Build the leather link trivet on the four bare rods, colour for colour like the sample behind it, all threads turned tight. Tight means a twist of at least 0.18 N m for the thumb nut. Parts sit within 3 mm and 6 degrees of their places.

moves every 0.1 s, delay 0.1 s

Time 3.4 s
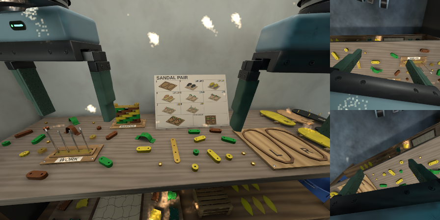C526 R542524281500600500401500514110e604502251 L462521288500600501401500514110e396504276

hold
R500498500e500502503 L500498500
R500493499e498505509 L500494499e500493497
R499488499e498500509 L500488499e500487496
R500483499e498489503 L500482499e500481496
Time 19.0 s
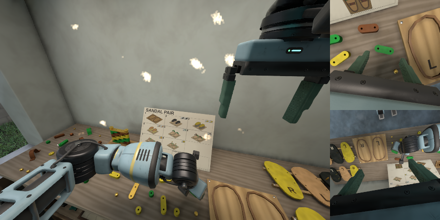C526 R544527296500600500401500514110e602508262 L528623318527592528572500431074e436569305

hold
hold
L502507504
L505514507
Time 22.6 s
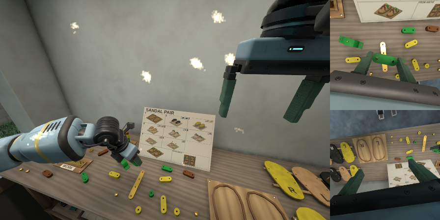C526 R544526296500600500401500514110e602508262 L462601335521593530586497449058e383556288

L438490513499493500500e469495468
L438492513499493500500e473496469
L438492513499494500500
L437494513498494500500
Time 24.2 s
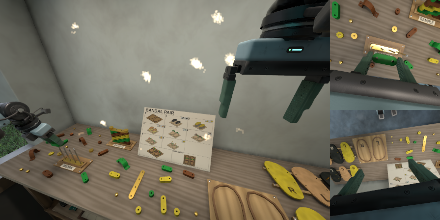C526 R544527296500600500401500514110e602508262 L360597355513594530597494477058e362553262

L488505502
hold
hold
hold
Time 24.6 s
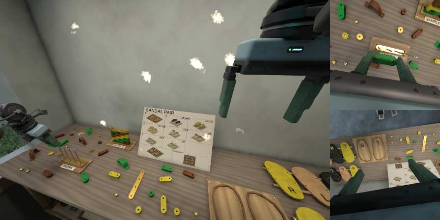C526 R544527296500600500401500514110e602508262 L356598355513594530597494477058e362553263

hold
L500500501
L500500503
L502501505
L502501505
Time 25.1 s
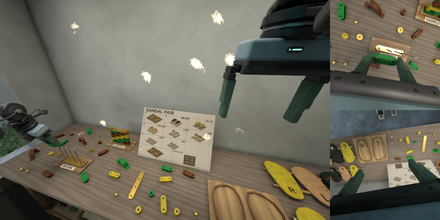C526 R544527296500600500401500514110e602508262 L357598356513594530597494477058e363553264

L502501505501501500500
L502501505
L502502505
L502502505500500499500
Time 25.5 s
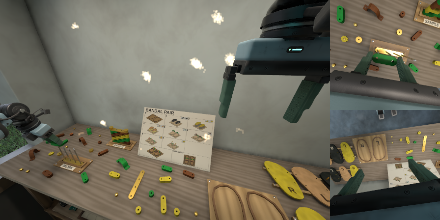C526 R544527296500600500401500514110e602508262 L357599358513594531597494476058e364553266

L501503505
L501503504500501500500
L501503503
L501504501
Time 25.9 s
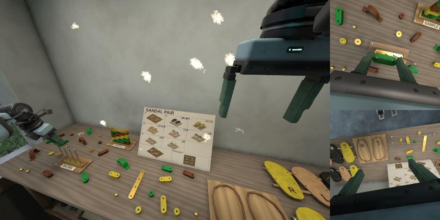C526 R544527296500600500401500514110e602508262 L358600360514594531597494476058e365554268

L500504500
L500504499
L500504500
L500503500
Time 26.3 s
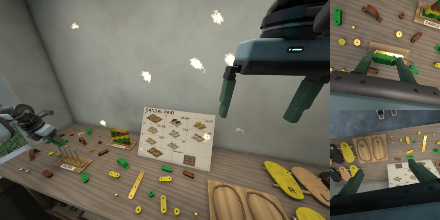C526 R544527296500600500401500514110e602508262 L358602360514594531597494476058e365554267

L500503501
L499503502
L499504502
L499504501
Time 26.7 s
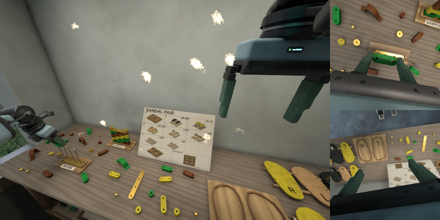C526 R544527296500600500401500514110e602508262 L358603361514594531597494476058e365555268

L499504500
L499504500501500500500
L500505499502500501500
L500505499503500502500
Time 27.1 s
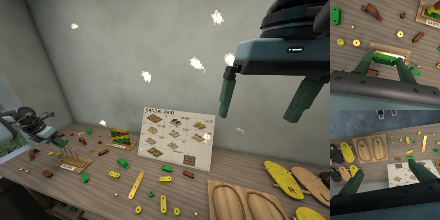C526 R544527296500600500401500514110e602508262 L358605361514594532597494475058e365555267

L500505499504500502500
L501505499504500502500
L501505498504500502500
L501503499
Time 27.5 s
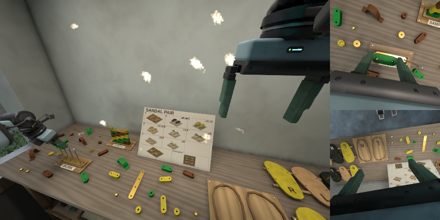C526 R544527296500600500401500514110e602508262 L358607360511592537597499475058e362556263

hold
hold
L500510500
L500522500
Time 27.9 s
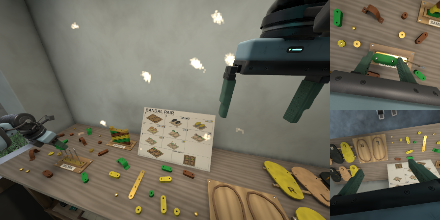C526 R544527296500600500401500514110e602508262 L358608360510592538597499475058e362556262

L500532500
L500537500
L500535499
L500529499501500500500
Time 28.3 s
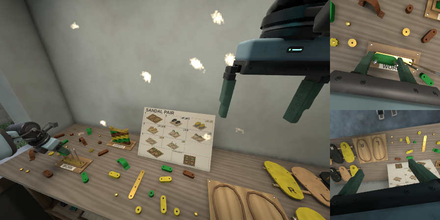C526 R544527296500600500401500514110e602508262 L358622360510592538597499475058e363561264

L500520500e502503502
L500514500
L500506500
hold
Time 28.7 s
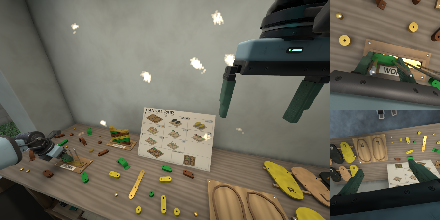C526 R544527296500600500401500514110e602508262 L358631360510592539597500475058e364562265

hold
hold
L500500500
L500500500500500500510
L500500500500500500508
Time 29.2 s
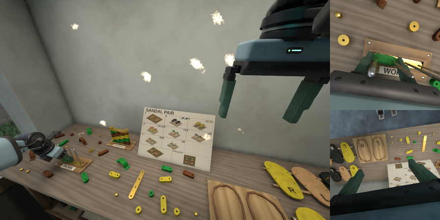C526 R544527296500600500401500514110e602508262 L358631360510592539597500475066e364562265

hold
hold
L499496498
L498488494
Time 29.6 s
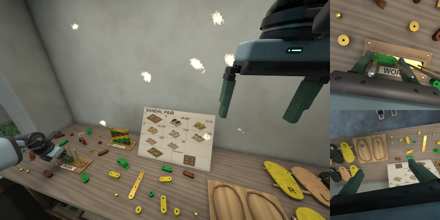C526 R544527296500600499401500514110e602508262 L358630360510592539597500475066e364562264

L498481483
L501479470
L513481464499500500500
L535483468498500500500
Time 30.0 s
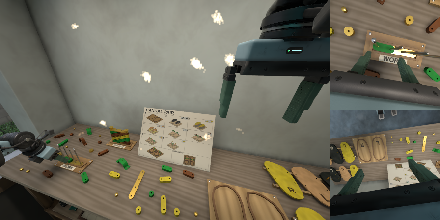C526 R544527296500600499401500514110e602508262 L360622349510592539597500475066e358557252

L551484474497500500500
L557485477497500501500
L558486478497500501500
L557486479496500500500
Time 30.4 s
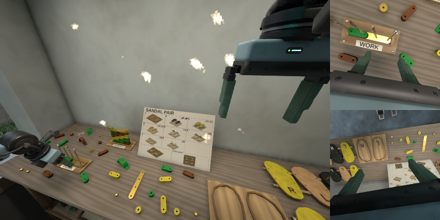C526 R544527296500600499401500514110e602508262 L380616340509593536597500476066e356554246

L558484481496500500500
L559483484496500501500
L559483489497500501500
L559482493497500501500e514501534
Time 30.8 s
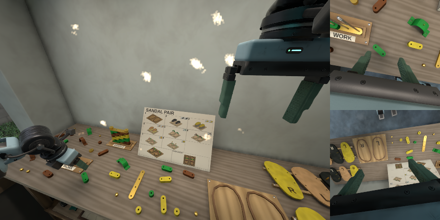C526 R544527296500600499401501514110e602508262 L409608332508595531597500476066e358555253

L558481499496500501500e520499542
L558479506e527499548
L554481510497501501500
L548481513
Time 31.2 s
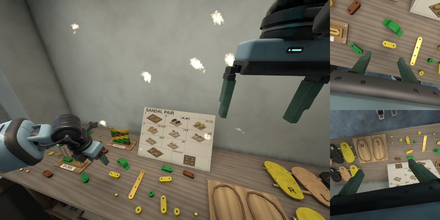C526 R544526296500600499401501514110e602508262 L433599333506596526597500476066e368554272

L540483513499500500500
L533487511
L525490508
L519492506
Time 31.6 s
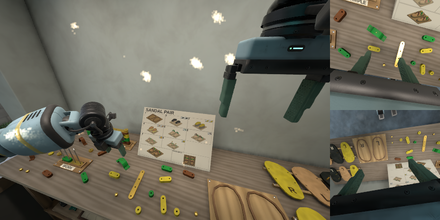C526 R544526296500600500401500514110e602508262 L448593338506597525597500476066e379553285

L512496504
hold
hold
L499500500
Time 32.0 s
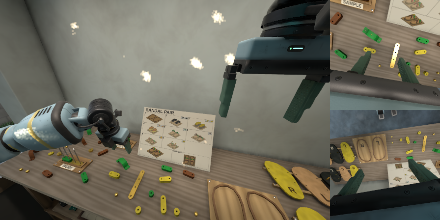C526 R544526296500600500401500514110e602508262 L451591339506597525597500476066e382553287

hold
B500501500
B499503499
L500500500 B499505498
B498508496
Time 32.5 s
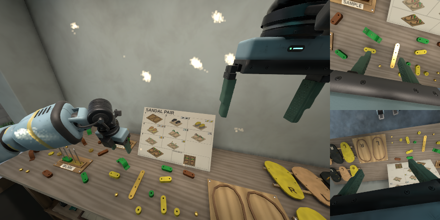C526 R544526296500600499401500514110e602508262 L451591339506596525597500476066e381553287

B497511495
B496514494
B496517493
B496520492
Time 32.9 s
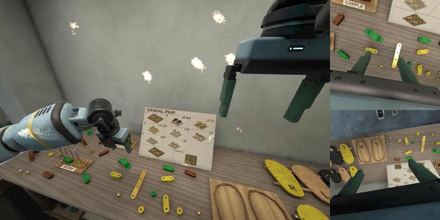C526 R544526296500600500401500514110e601508262 L451591339506596525597500476066e381553287

B495522491
B494524491
B494526490
B494528488
